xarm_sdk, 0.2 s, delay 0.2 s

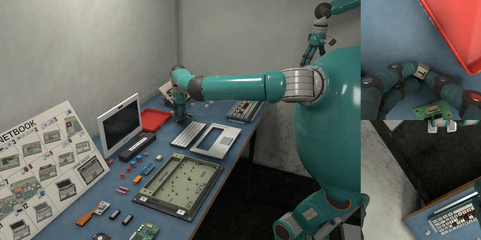R 289 -231 263, 0 0 -100, 0 100 0, 126, tips 0 -75 146, 12 74 147, -12 74 147. L 614 306 18, 0 1 -100, 98 -20 0, 7, tips 0 13 146, 12 -13 148, -12 -9 147. Base. Camera -483 1072 710, 72 -51 -46, -58 -81 -2
right.set_servo_cartesian([289.3, -231.1, 262.9, 180.0, 0.1, 180.0])
right.set_gripper_position(850)
right.move_thumb(0.0, -74.9, 145.6)
right.move_index(11.5, 73.6, 146.7)
right.move_middle(-11.5, 73.6, 146.7)
left.set_servo_cartesian([613.6, 306.2, 17.6, -179.9, -0.6, 78.5])
left.set_gripper_position(48)
left.move_thumb(0.0, 13.2, 146.0)
left.move_index(11.5, -12.6, 147.7)
left.move_middle(-11.5, -9.4, 147.0)
base.move(0.0, 0.0, 0.0)

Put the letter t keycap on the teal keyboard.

right.set_servo_cartesian([290.1, -230.9, 262.8, 180.0, 0.0, 180.0])
left.set_servo_cartesian([613.9, 306.2, 15.1, -179.8, -0.5, 78.5])
left.set_gripper_position(0)
left.move_thumb(0.0, 9.5, 144.3)
left.move_index(11.5, -7.7, 145.6)
left.move_middle(-11.5, -6.8, 145.8)
base.move(0.1, 0.0, 0.0)
